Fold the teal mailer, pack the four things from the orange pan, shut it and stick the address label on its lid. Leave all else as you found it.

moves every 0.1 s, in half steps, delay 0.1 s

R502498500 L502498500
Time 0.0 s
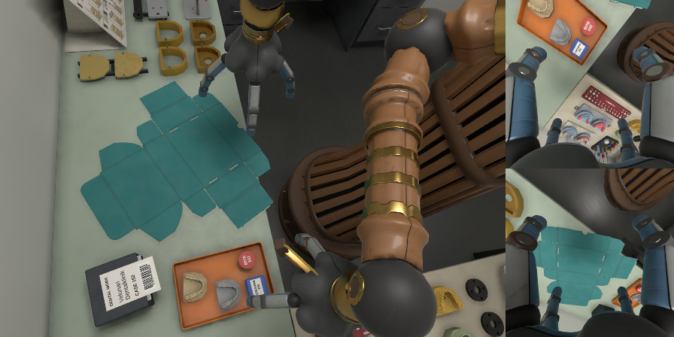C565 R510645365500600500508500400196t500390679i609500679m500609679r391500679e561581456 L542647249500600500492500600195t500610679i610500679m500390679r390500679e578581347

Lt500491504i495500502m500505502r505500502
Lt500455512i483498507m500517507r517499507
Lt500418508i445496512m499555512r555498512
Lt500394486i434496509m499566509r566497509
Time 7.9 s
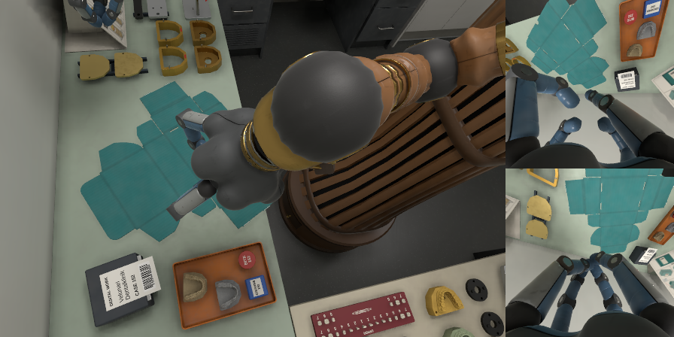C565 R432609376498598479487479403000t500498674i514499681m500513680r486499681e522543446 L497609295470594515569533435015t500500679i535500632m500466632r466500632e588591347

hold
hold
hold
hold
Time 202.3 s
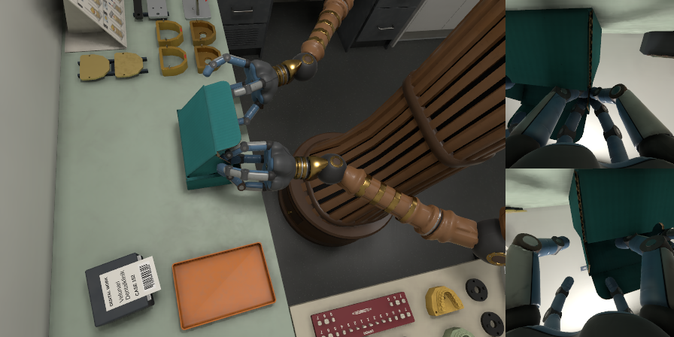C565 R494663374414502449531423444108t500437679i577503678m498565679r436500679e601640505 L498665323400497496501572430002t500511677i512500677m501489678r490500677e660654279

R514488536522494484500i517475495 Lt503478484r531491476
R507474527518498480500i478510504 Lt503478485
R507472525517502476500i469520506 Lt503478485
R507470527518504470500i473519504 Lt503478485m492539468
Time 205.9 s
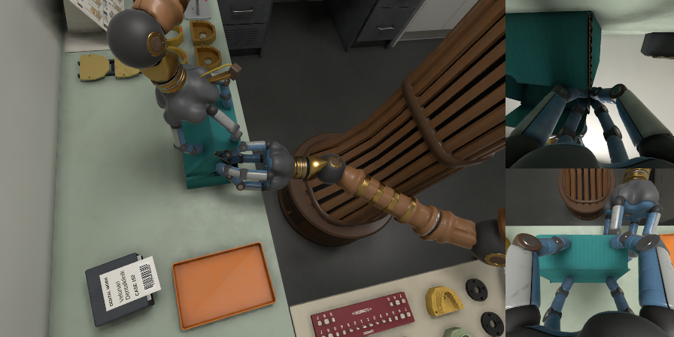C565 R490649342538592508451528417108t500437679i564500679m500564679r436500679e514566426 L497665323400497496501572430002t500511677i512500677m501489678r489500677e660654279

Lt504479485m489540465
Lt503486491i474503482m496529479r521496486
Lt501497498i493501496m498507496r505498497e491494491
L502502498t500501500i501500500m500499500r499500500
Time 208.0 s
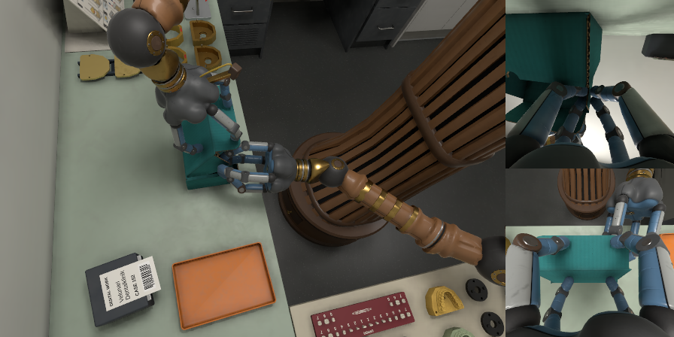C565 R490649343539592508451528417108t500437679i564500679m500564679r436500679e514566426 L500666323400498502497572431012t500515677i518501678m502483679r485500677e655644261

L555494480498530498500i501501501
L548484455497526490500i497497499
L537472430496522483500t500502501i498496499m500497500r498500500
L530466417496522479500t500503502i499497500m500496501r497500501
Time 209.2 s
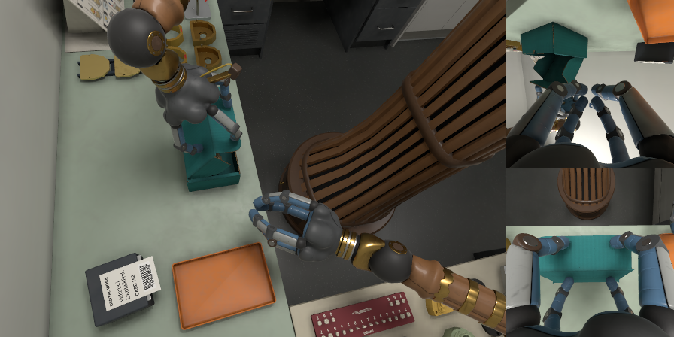C565 R490649342539592508451528417108t500437679i564500679m500564679r436500679e514566426 L519656292411523538490573432017t500518679i519500679m500482679r482500678e670601225

hold
hold
hold
L502496504
Ri500501500r501500501 L499496506
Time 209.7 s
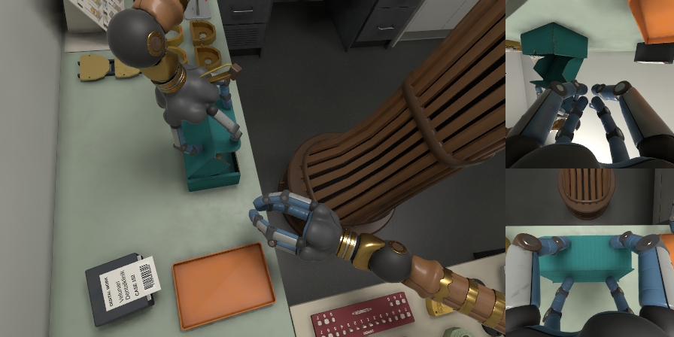C565 R490649342539592508451528417108t500437679i564500679m500564679r436500679e514566426 L519656292411523538490573432017t500518679i519500679m500482679r482500678e670601225

hold
hold
hold
R504506500497500508500 L494496497490500499500t500504500i503500500m500496500r496500500e451450468
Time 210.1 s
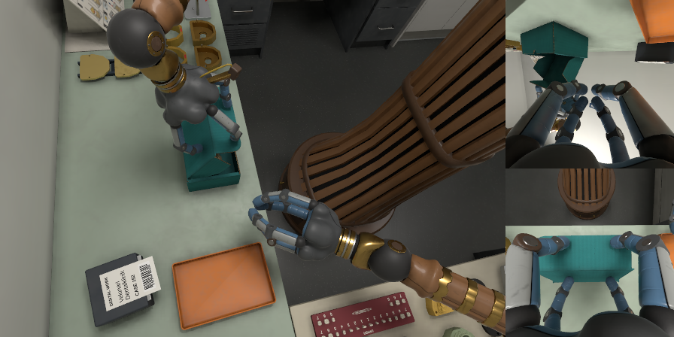C565 R490649342538592508451528417108t500437679i564500679m500564679r436500679e514565426 L519656293411523538490573432017t500518679i519500679m500482679r482500678e670600224

R506512499496500516500 L487496492478498499500t500510500i509500500m500490500r490500500e413410449
R506514501496500518500 L481496490472496499500t500514500i514500500m500486500r486500500e406408457
R504522500495498522500r501499499 L474496485462496497500t500516500i517500500m500483500r483500500e393404467
R502532502493500525500 L464494478450494498500t500512501i513500501m500487501r487500501e378398475
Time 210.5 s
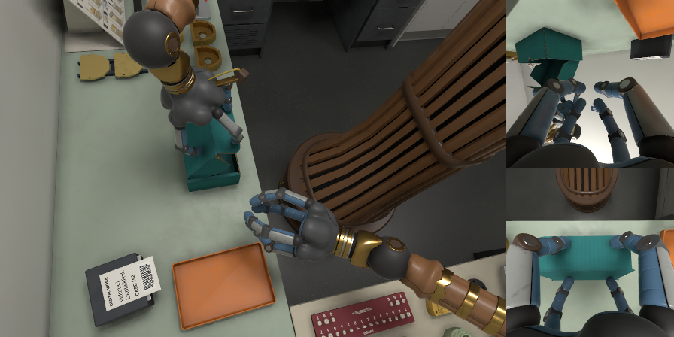C565 R490652342528596506449520416108t500437679i564500679m500564679r436500679e513564432 L516656290410530532492561421040t500531679i529500678m500471678r471500678e651580215

R500538502493500523500 L458494477444494497500t500507500m500492500e370402489
R500542502496500518500 L458496477442494497500t500502500i503500500e360408506
R504536502496500516500 L458494477440492497500e369420515
R508528503496500516500 L460496477444492497500e390450523
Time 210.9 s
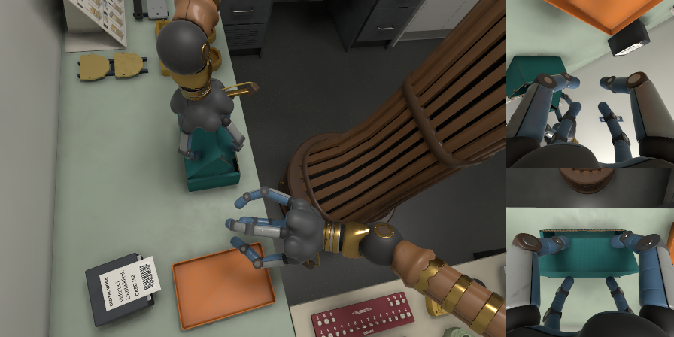C565 R489661341510599503447508415109t500436679i565500679m500564679r436500678e513566436 L505655283410542511496517402059t500540679i539500679m500461679r461500679e624561215

R507516505497500510500 L477496487464494498500e433478518
R505506505498502504500i498501500 L493496495486496498500
hold
R502502502m501499500r501499501
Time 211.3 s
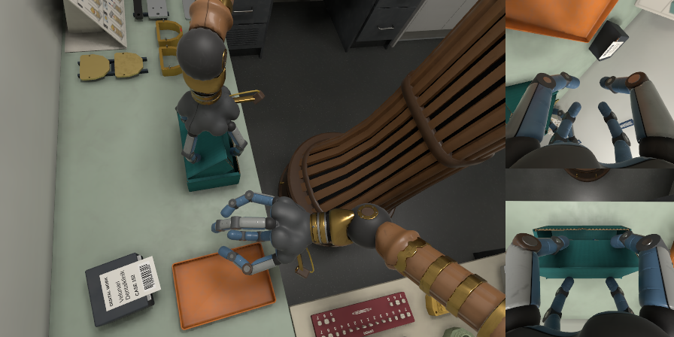C565 R490663341505600501447504416110t500436679i565499679m500565679r436501678e513566438 L502655280410544502499501400060t500540679i539500679m500461679r461500679e616557217

L500498502498500500500
R505510505497500508500i498502500m501498500 L485498494478498499500e479510508
R513520506496500520500 L468498482456496499500e462522516
R519526508493500525500 L458498479444494497500e445528524
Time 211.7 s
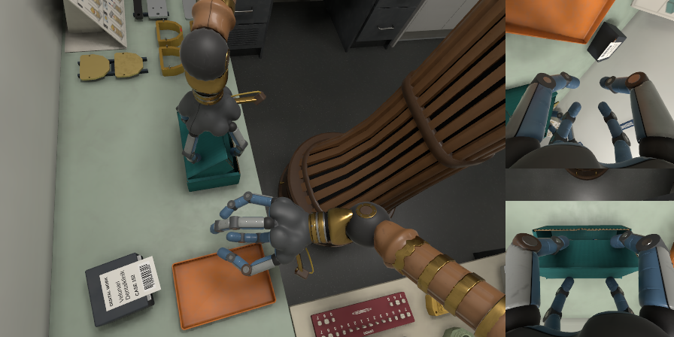C565 R490664341499600500447500416109t500436679i565499679m500564679r436501679e513565440 L499655279410544496499490401060t500540679i539500679m500460679r461500679e612559218

R521528509493500523500 L456500477442492497500e440532527
R521524509498500504500t500502500i497502500r502498500 L451506474444492497500e444548532
R519520506504500480500m502497500 L447518470446494498500e441552537
R516520504505500472500m503497500r502496500 L441532469456494499500e456566535
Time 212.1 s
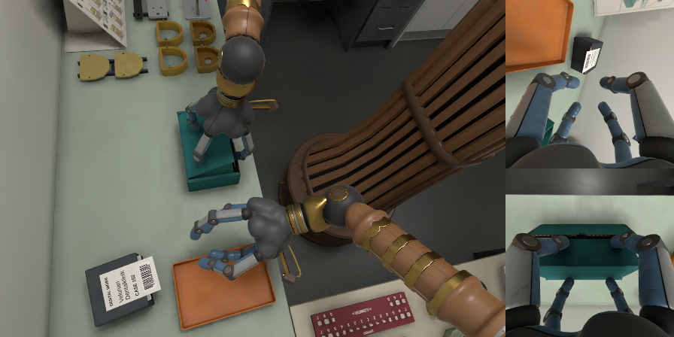C565 R494669342489599497447492415111t500436679i564500679m498566679r434503679e513566442 L489656272412540474503449414060t500540679i539500679m500460679r461500679e600567224

R514518504505500474500t500504499i494501499m503493499r507497499 L439544473470496500500e464568534
R511504505504500480500t500507498i489500498m503489498r512497498 L447554476484496500500
R507486505t500507499i489500498m501488498r513498498 L454552480e481556528
R503476504501500494500t500496501i505500501m500503501r497500501 L467538488e500554518
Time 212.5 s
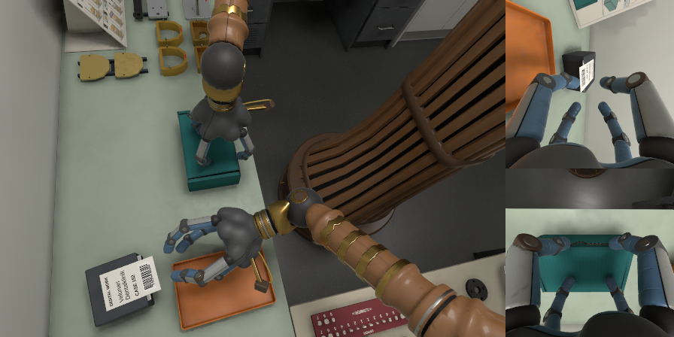C565 R496671343503600501447502415098t500441678i556500678m500559678r442500678e514568441 L476667265413534464504433425060t500540679i539500679m500460679r461500679e594580231

R502476502 L481524494e507544511
R493486505500500500500 L492512497
R483494508500500504500
R475498509499500508500
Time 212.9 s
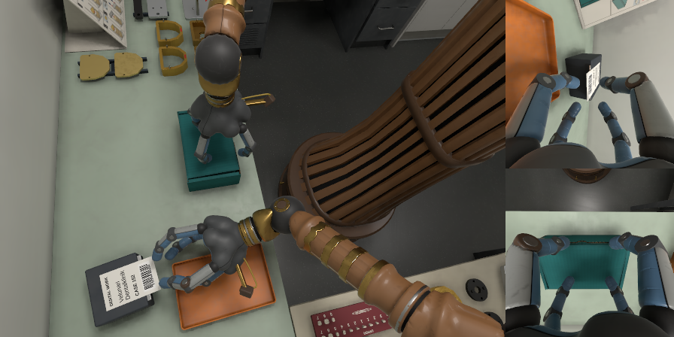C565 R495667343504600501447503415107t500436679i563500679m500563679r437500679e513567441 L472672263413534464505433425060t500540679i539500679m500460679r461500679e595586232

R473498511497500510500
R477498509497500508500e500494504
R483498506499500506500
R494506503500500504500
